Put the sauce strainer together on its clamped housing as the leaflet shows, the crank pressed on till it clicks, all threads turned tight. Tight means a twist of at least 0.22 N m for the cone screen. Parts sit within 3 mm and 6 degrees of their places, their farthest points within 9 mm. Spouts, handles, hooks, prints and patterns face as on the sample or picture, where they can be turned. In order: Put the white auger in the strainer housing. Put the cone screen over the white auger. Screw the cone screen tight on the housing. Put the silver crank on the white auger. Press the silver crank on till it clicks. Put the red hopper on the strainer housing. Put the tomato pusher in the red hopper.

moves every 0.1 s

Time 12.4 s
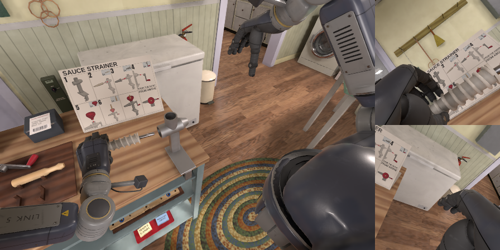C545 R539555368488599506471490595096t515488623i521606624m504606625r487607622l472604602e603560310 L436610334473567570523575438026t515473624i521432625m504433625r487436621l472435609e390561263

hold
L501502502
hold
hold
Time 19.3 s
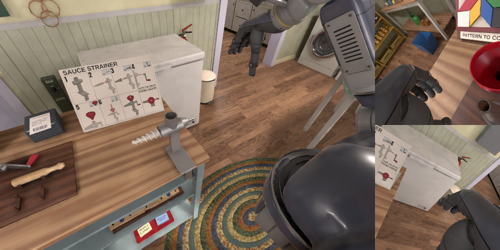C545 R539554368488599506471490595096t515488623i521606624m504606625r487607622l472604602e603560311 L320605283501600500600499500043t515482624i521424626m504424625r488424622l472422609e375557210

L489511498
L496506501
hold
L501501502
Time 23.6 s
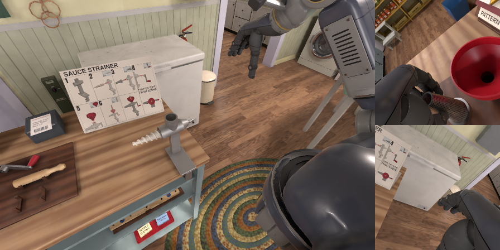C545 R540556368488599506471490595096t515488623i521606624m504606625r487607622l472604602e603561310 L332619299506600505586493550025t515471623i521431625m504431625r488436622l472434609e378565238

L531482508509501487500
L540486510511502484500e495498481
L546491511512502482500
L549496512512502482500
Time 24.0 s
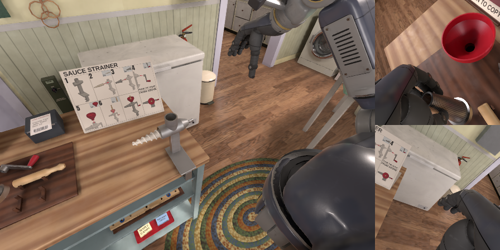C545 R539556368488599506471490595096t515488623i521606624m504606625r487607622l472604602e603561310 L351612303530593521582464544025t515471623i521431625m504431625r488436622l472434609e376564231

L550499512513502481500
L551500513513502481500e499519483
L551501513513502481500
L552502514513502481500
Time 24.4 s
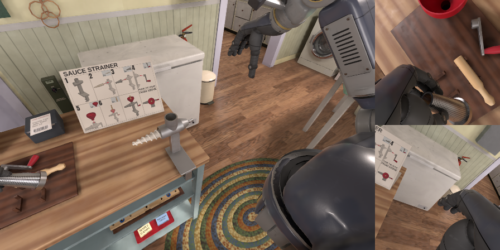C545 R539556368488599506471490595096t515488623i521606624m504606625r487607622l472604602e603561310 L374611309554576536569435531025t515471623i521431625m504431625r488436622l472434609e376573226

L553503515514502480500
L553504515514502480500e508534488
L552505514513502481500e510533489
L552505515513503481500e513535492
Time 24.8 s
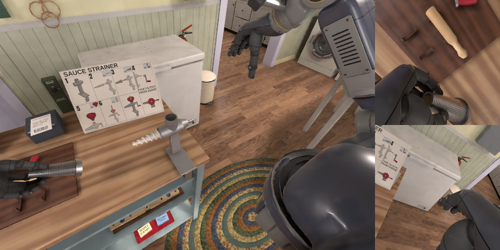C545 R539556368488599506471490595096t515488623i521606624m504606625r487607622l472604602e603561310 L399612315574548547547413513025t515471623i521431625m504431625r488436622l472434609e379588223

L552505516513503481500e516538494
L552506517513502482500e519539495
L550506517513502482500e522538496
L544505516511502484500e522532497
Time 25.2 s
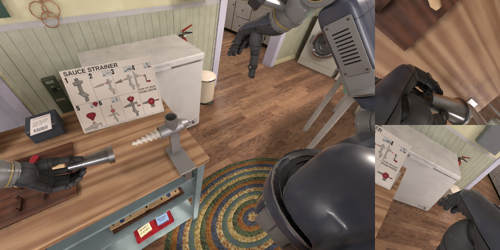C545 R539556368488599506471490595096t515488623i521606624m504606625r487607622l472604602e603561310 L422613322585515551521403493025t515471623i521431625m504431625r488436622l472434609e387604222

L536504514509501487500e520526498
L525504511506501491500
L515503508504501494500
L506502504
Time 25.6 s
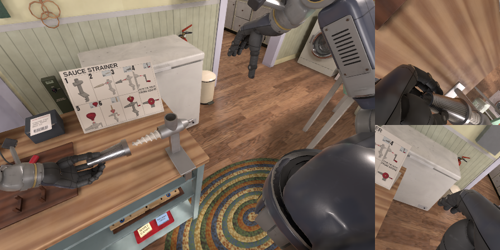C545 R539556368488599506471490595096t515488623i521606624m504606625r487607622l472604602e603561310 L431613326587500550509402485025t515471623i521431625m504431625r488436622l472434609e394612223

hold
L500501501
hold
L501501502499500499500
L505500505496500497500
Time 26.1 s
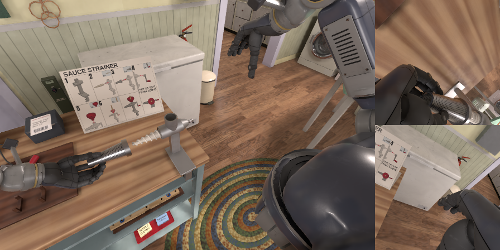C545 R539556368488599506471490595096t515488623i521606624m504606625r487607622l472604602e603561310 L432613326587500550509401485025t515471623i521431625m504431625r488436622l472434609e394612224

L510500508493499496500
L517500511493499496500
L523500514493500496500t503472489m501510496
L525500517496500497500
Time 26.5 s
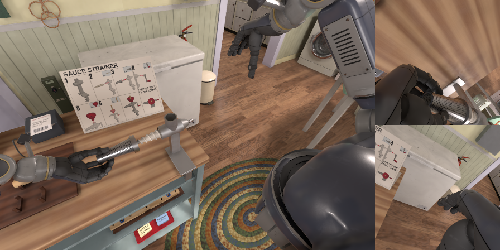C545 R539556368488599506471490595096t515488623i521606624m504606625r487607622l472604602e603561310 L439613330586500551503400496025t515471623i521431625m504431625r488436622l472434609e394610230

L526501517e502497513
L527501517
L526501516
L521501513
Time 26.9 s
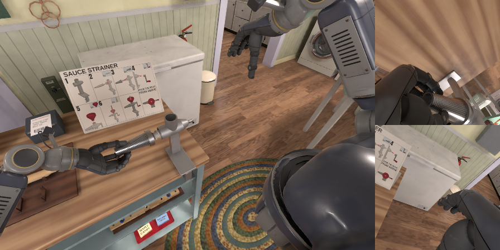C545 R539556368488599506471490595096t515488623i521606624m504606625r487607622l472604602e603561310 L449613336586500551502400496025t515471623i521431625m504431625r488436622l472434609e395609238

L514501510
L507501506
hold
hold
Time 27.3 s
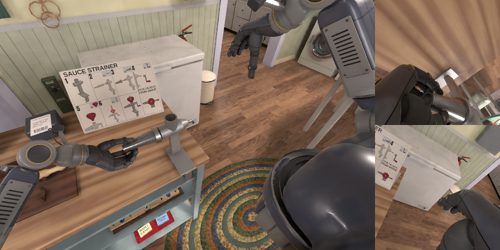C545 R539556368488599506471490595096t515488623i521606624m504606625r487607622l472604602e603561310 L454613339586500551502400496025t515471623i521431625m504431625r488436622l472434609e396609241

hold
hold
L501501502
L503501503
L505501504
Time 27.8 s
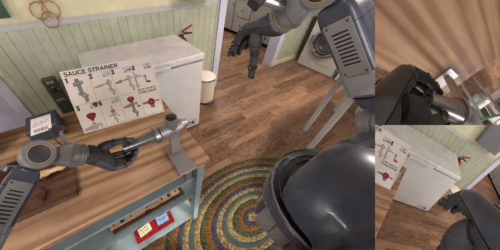C545 R539556368488599506471490595096t515488623i521606624m504606625r487607622l472604602e603561310 L455613339586500551502400496025t515471623i521431625m504431625r488436622l472434609e396609241

L505501505
L505501505
L505501504
hold
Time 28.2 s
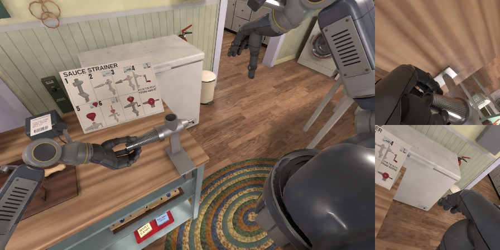C545 R539556368488599506471490595096t515488623i521606624m504606625r487607622l472604602e603561310 L457613341586500551502400496025t515471623i521431625m504431624r488436622l472434609e397609243

hold
L501501501516500509500t503467486i499523493m500512496e500509483
L502501501532500519500t504464483i499524491m500513495
L502501500538500522500t504462482i499527491m501515495r500502500l500502500e511525466
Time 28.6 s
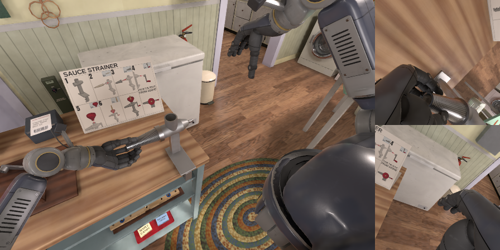C545 R539556368488599506471490595096t515488623i521606624m504606625r487607622l472604602e603561310 L457613340586499551511403479024t515471623i521431625m503432624r488436622l472434609e398612237

L502501500538500522500t504461482
L502501500538500522500r500502500e522526465
L503501500538500522500t504462482
L503501500536500521500t504465484i500526491m501514495e514513472
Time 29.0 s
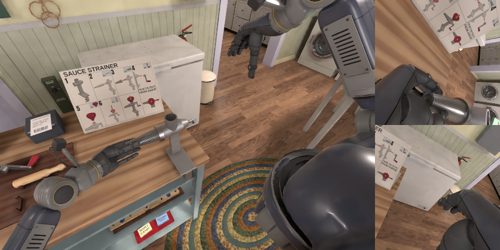C545 R539556368488599506471490595096t515488623i521606624m504606625r487607622l472604602e603561310 L457613340586499550542446427024t515470624i520431626m504432625r488438622l472436609e406623224

L504500501534500520500t503467486i500524492e492496482
L505500501528500516500t503469487m501513495e461469498
L503502501519500511500t504470488i499521493e444446515
L502503501514500509500t505472489e455446522
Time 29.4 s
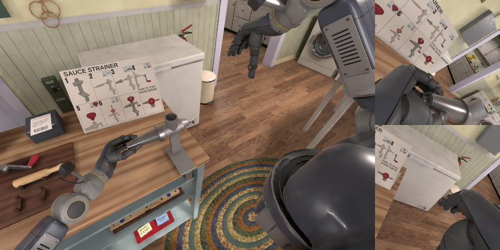C545 R539556368488599506471490595096t515488623i521606624m504606625r487607622l472604602e603561310 L458612340587499550550492414024t513470624i522432626m504431625r488438622l472436609e394612224

L502503501513500508500t505472489i498520493
L502502501514500508500t505472490i498519494m500513496
L502502501512501508500t503482494i499513496m500508497
L502502501506501505500t500496499i501503499m500502499
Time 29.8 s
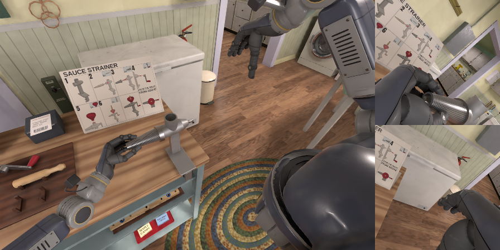C545 R539556368488599506471490595096t515488623i521606624m504606625r487607622l472604602e603561310 L458613339587499550550516415024t514471624i522432626m504431625r488439622l472436609e388603230

Lt500501500i501499500m501499500r500499500l500499500
L502502502500500500500t500502500i500498500m501498500r500497500l500497500
Lt500503500i500498500m500497500r500496500l500496500
Lt500507500i500496500m500495500r500493500l500493500
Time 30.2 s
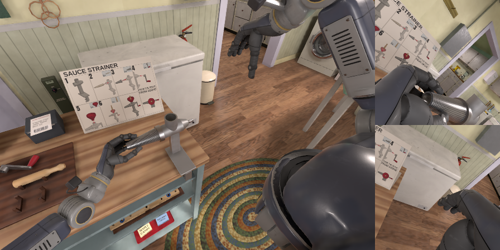C545 R539556368488599506471490595096t515488623i521606624m504606625r487607622l472604602e603561310 L458613339587499550549518415030t514473624i522429626m504428625r488436622l472434609e388603231

Lt500507500i499496500m500494500r500490500l500490500
Lt501505500m500497500
L499501502498500501500i499500499m500501500e496495497
L499500502495499505500m500503500e495494493
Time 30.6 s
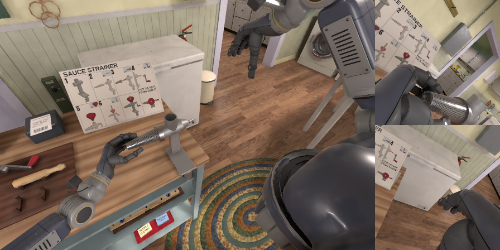C545 R539556368488599506471490595096t515488623i521606624m504606625r487607622l472604602e603561310 L458613340587500550549517415041t514480624i521425626m504423625r488427622l472424609e387602231

L499499502492499509500i500501500m500503500
L505496501492501510500e518531475
L504495501492501510500i500501500e540554471
L498497502491499511500e545548480
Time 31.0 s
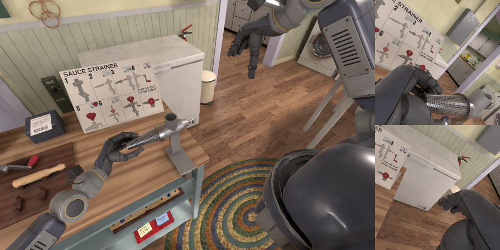C545 R539556368488599506471490595096t515488623i521606624m504606625r487607622l472604602e603561310 L459612340586518549547514413039t515480624i521426625m504426625r488426622l472424609e397615223

L498499502490498511500
L500500502490499511500
L500499503487499514500
L500496504480499522500e481479535
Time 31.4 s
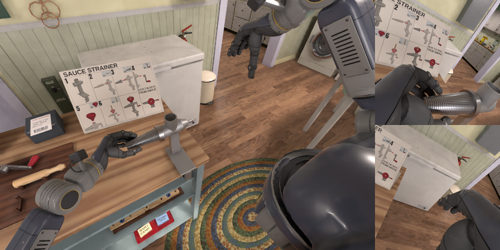C545 R539556368488599506471490595096t515488623i521606624m504606625r487607622l472604602e603561310 L457612340579542545546508412039t515480624i521427625m504427625r488426622l472424609e405622226

L501494505475498529500e469456556
L501493505473498532500e474437570
L502494506471498534500e489428575
L500494507475498529500e505437563
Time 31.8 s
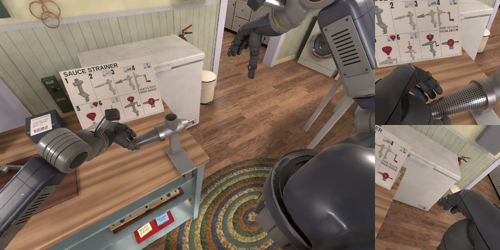C545 R539556368488599506471490595096t515488623i521606624m504606625r487607622l472604602e603561310 L457610340546586521548495413039t515480624i521427625m504427625r488426622l472424609e396596256

L494496511486499516500e506465531
L491505512e500492505
L494519506498500500500e498509493
L497531503498500499500t500497500e499515490
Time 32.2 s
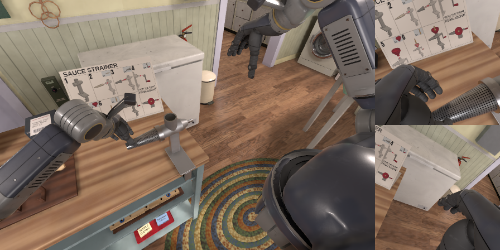C545 R539556368488599507471490595096t515488623i521606624m504606625r487607622l472604602e602561311 L454611343534593509550490414044t517486624i521427625m504427625r488426622l472424609e398588265

L496540507498500499500t498493500e499518488
L501533500498500499500t498490500
L516514473498499499500t499489500
L523496462498500498500t499491500e496507490
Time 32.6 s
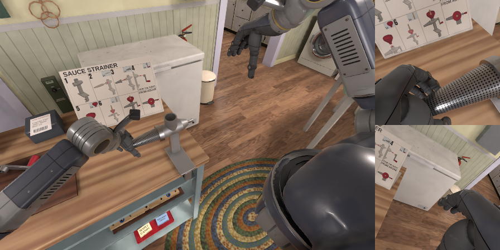C545 R539556368488599506471490595096t515488623i521606624m504606625r487607622l472604602e602561310 L455622341535593506550487414039t515481624i521427625m504427625r488426622l472424609e398595261

L511480484498500498500t500499500e495492500
L499473506497500498500t501503500
L497468509498501499500i499507500
L495474512499501499500i500508500
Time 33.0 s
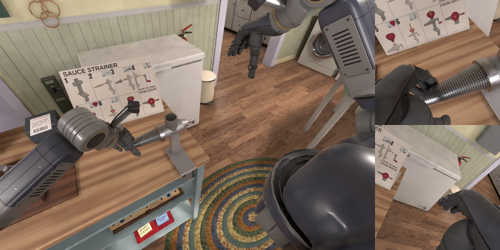C545 R539556367488599506471490595096t515488623i521606624m504606625r487607622l472604602e603561309 L458614335538593502550482416041t515478624i521419626m504426626r488426622l472424609e399589263

L489488523499501499500t500501500i500512499
L486506526499500499500i500510499m500505499r500501500
L492521516498500498500i500501500e498506495
L498531505i500497500
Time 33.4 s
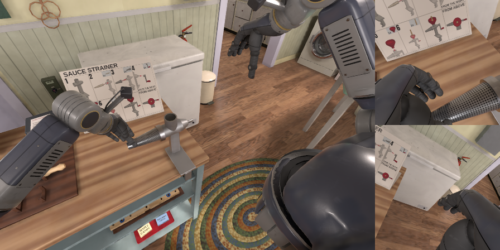C545 R539556368488599507471490595096t515488623i521606624m504606625r487607622l472604602e602561311 L454612344540592499549478416043t515487625i521431625m504427625r487426622l472424609e399588267

L498540504498500499500t500491500m500499500
L503532496498499499500t500488499m500499500
L518510470498499499500t500486499i500499500e495512486
L524490461498500499500t500488499e494504490
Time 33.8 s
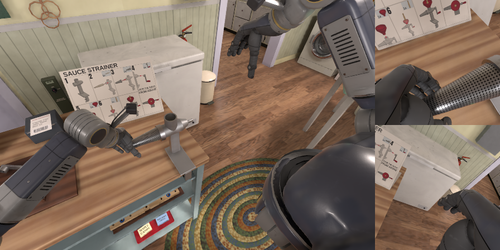C545 R539556368488599506471490595096t515488623i521606624m504606625r487607622l472604602e603561310 L457622337542591497549474417037t515479624i521427625m504426625r487426622l472424609e399594262

L510477484498500499500t500499500e496492501
L498472507497501498500t500503500e498483509
L496467512499501499500i500507500
L495474512500500499500i500509500
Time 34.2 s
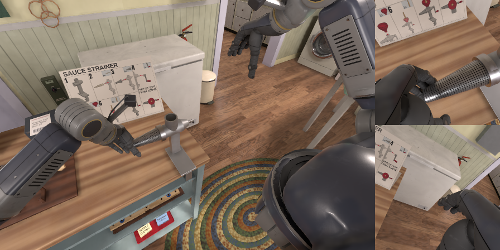C545 R539556367488599506471490595096t515488623i521606624m504606625r487607622l472604602e603561309 L459613334543590491548468418042t515478624i520417626m504425626r487426622l472424609e400589265

L491485517501500499500t500501500i501514499
L489494517502500499500i501515498m501504497
L495508507499500500500i501511498m501505498
L499514501t500495501i500508500m500507500r500507500l500506500
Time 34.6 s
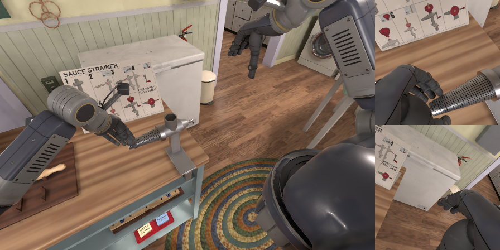C545 R539556368488599506471490595096t515488623i521606624m504606625r487607622l472604602e603561310 L455611340546588490548467419035t515479624i521432625m504427625r487426622l472424609e400588267

L500509500499500500500t500490501i500498501m500511501r500512500l500512500
Lt500489500m500511500r500511500l500512500
Lt501494498i499504499m500499499r500503500l501504500
Lt502479492i499515496m500501497
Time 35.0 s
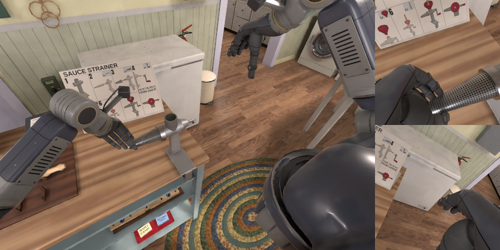C545 R539556368488599506471490595096t515488623i521606624m504606625r487607622l472604602e603561310 L455613339546588490548466419025t515472625i521431625m504434626r487438622l472436609e400588267

Lt503467485i499521493m501507496
L500502502t502474490i499517495m501506498
Lt503472489i499521494m500509498r500503500l500503500
Lt504469486i500524492m500510496
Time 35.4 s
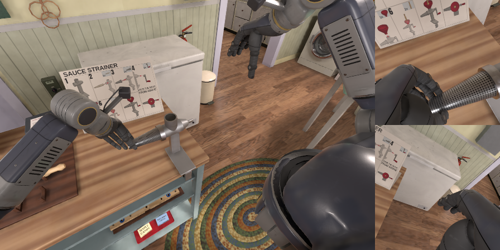C545 R539556368488599506471490595096t515488623i521606624m504606625r487607622l472604602e603561310 L455613339546588490548466419022t515470624i520432625m504434624r487437622l473435609e400589267

Lt504465483i500526491m500511496
Lt505462482
L500501502503500501500t504462481
L501501501509500505500i498526490
L501501501513500508500e491504488
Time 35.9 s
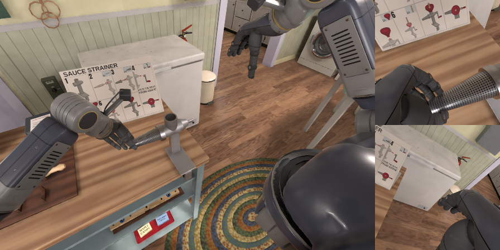C545 R539556368488599506471490595096t515488623i521606624m504606625r487607622l472604602e603561310 L455613339543590495549473417021t516469623i522432626m504435625r487439622l473437609e399590265

L501501501515501509500
L501502501516500510500t504464483i499527490m501511495
L501502501516500510500
L501501502517500509500t502468485i499529489m501513494e493507487
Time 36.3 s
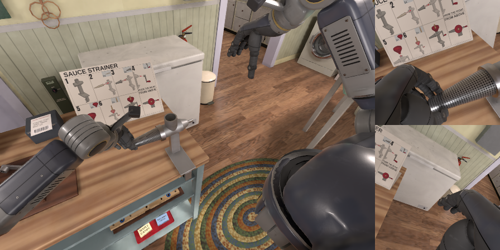C545 R539556368488599506471490595096t515488623i521606624m504606625r487607622l472604602e603561311 L455613339530594516550499414020t518466622i521430626m504433626r487439622l473437609e397592262

L501501503517500510500
L499501504494500497500t500471487i499531488m501515493
hold
hold
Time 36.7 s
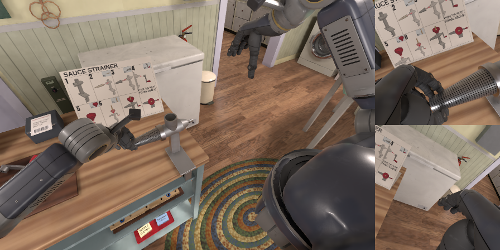C545 R539556368488599506471490595096t515488623i521606624m504606625r487607622l472604602e603561310 L455613338530594515550498414020t519467622i525431627m504434626r487439622l473437609e397592261

L502501503
hold
Lt499477490i494526490m500512493
Lt497484497i496511498m500504498r500504497l500501499
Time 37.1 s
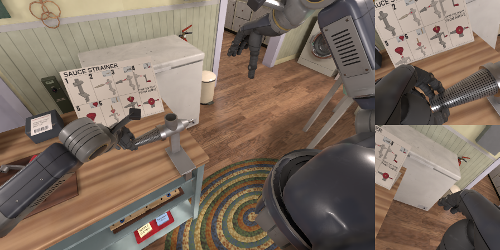C545 R539556368488599506471490595096t515488623i521606624m504606625r487607622l472604602e603561310 L455613338530594515551498414020t519467622i526431627m505434626r487439622l473437609e397592261

Lt495511505i498488502m500488501r502518483l503511494
Lt497533504i501471500m501472501r503521465l507523477
Lt498541500i501472499m501466500r502514455l506521462
Lt500531496i501479496m502475499r501503467l502509462
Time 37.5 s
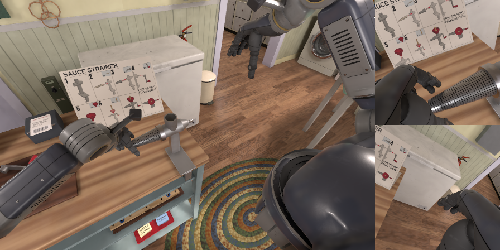C545 R539556368488599506471490595096t515488623i521606624m504606625r487607622l472604602e603561310 L455613339530594516550499414061t515488628i523410628m505414627r490460594l478457593e397592261

Lt500516496i501489497m501486498r500499485l500500476
Lt500507498r500500496l500500492
Lr500499496l500500496
hold
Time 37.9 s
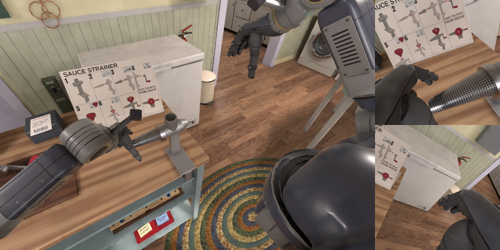C545 R539556368488599506471490595096t515488623i521606624m504606625r487607622l472604602e603561310 L455613338530594516550499413096t515512623i524395625m506394626r490461570l479461562e397592261

L500501501t500492501i500504501m500503500
L499498501t500487501i500512501m500511500
L497493500t500485501i500512501m500512500
L490487499499501501500t500488500i500508499m500512500
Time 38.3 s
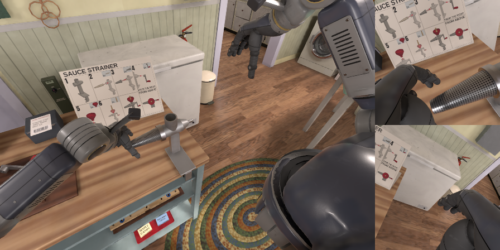C545 R539556368488599506471490595096t515488623i521606624m504606625r487607622l472604602e603561310 L455611338530594517550499413080t515500624i524407626m506404625r490460567l479461560e397591261

L481484498499502502500t500488500i500508499m500512500
L470485499499504504500t500486500i500510500m500512500
L459487499498506506500t500487500i500511500m500512500
L451493500498506507500t500490500i500511500m500512500e479489474
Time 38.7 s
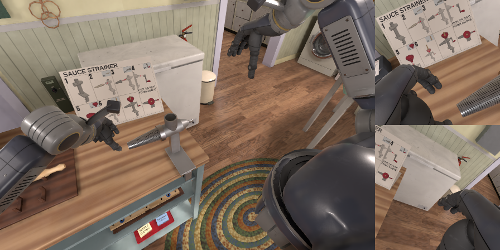C545 R539556368488599506471490595096t515488623i521606624m504606625r487607622l472604602e603561310 L441604337525596513545501411051t515484624i524418626m506419626r490460566l479461560e391587256

L446499501498507507500t500491500i500511500m500512500e480493470
L444504501498508507500t500499500i500505500m500504500e483497469
L443506501498508508500t501491498i499505499m500505498r500500498l500500499e486498471
L442507501498507508500t500499500i500504500m500503500r500500499l500501500e489498474
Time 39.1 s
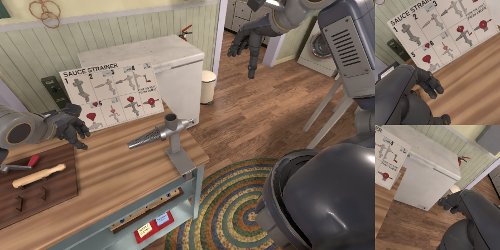C545 R539556368488599506471490595096t515488623i521606624m504606625r487607622l472604602e603561310 L416605336515599508534502406033t515476624i523428625m506429625r490460566l479461560e384585244

L442509502498507508500t500497500i500505500m500504500e491499477
L443511502498508508500t501487497i500508498m500507498r500500499l500500499e493499481
L444512502498508508500t500499500i500502500m500501500r500500501l501500500e494499483
L444513502498507508500t500494498i500504499m500504499r499500500l501499499e496500486
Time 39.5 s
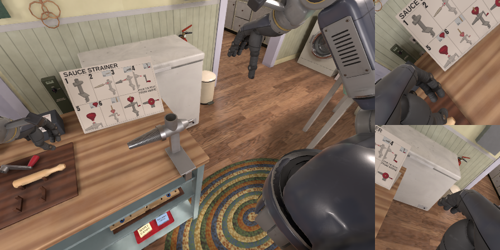C545 R539556368488599506471490595096t515488623i521606624m504606625r487607622l472604602e603562310 L393609336506600504524503403018t516468623i523435624m506435624r490460565l478461559e381584238

L445515501498507509500t499507502i500498501m500498502r500500501l500500501e497500490
L445517501498508509500m500498501e498500493
L446519502498508508500e500501497
L448522502499508508500e500500501
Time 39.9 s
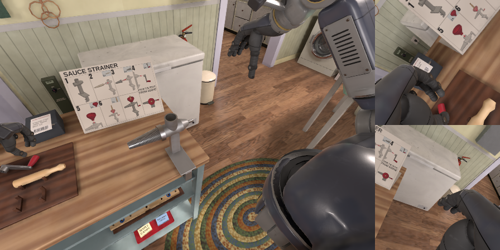C545 R539556368488599506471490595096t515488623i521606624m504606625r487607622l472604602e603561310 L365616337492600501511502401025t515473624i523433625m506433625r490460566l478461560e380583237

L450525502499507508500e502502504
L457527501498506508500
L467527501498506507500
L479522502499505505500
